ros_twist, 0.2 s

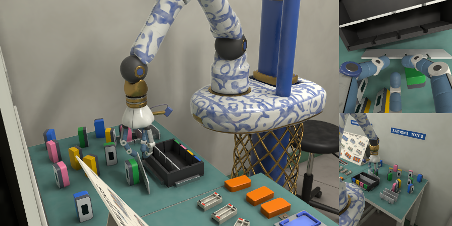R 487 136 79, 0 0 -100, 68 73 0, 22, tips 0 -19 147, 17 10 147, -17 9 146. Base. Camera 791 946 553, -41 -83 -38, -89 46 -4

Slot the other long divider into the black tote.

twist: {linear: {x: 0.000, y: 0.000, z: -0.072}, angular: {x: 0.01, y: 0.02, z: -0.01}}
gripper: {position: 0.022}
thumb: {thumb_x: 0.000, thumb_y: 0.000, thumb_z: 0.000}
index: {index_x: 0.000, index_y: 0.000, index_z: 0.000}
middle: {middle_x: 0.000, middle_y: 0.000, middle_z: 0.000}
cmd_vel: {linear: {x: 0.000, y: 0.000}, angular: {z: 0.00}}
